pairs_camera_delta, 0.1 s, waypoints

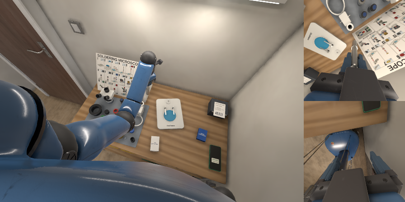R 244 439 663, 2 47 88, 95 25 -15, 94. L -25 -118 868, -4 38 93, -51 -81 31, 22. Base. Camera 941, 0 -52 -86

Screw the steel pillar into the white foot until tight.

R: position x=-1 y=+0 z=+0 rotation rx=-0.1 ry=-0.1 rz=+0.1 | L: position x=+95 y=+11 z=+21 rotation rx=-5.5 ry=+0.9 rz=-1.1 grip=-10 | base forward=+0 left=+0 turn_left=+0.0
